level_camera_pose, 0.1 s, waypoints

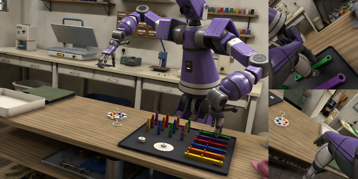R -144 268 1832, 0 100 0, -55 0 -83, 96, tips 15 -12 123, 21 106 124, 4 106 125, -13 107 122. L 436 463 1272, 0 100 0, -41 0 -91, 23, tips 15 -28 125, 24 -65 126, 6 -66 125, -10 -40 66. Base. Camera 489, 2 22 98, 100 -9 0
R464567708500600500445500417096t500500500i500500500m500500500r500500500 L609616568500600500459500409023t500500500i500500500m500500500r500500500 B500500500

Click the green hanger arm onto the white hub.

L609617568500600500459500409013t500495500i500506500m500505500
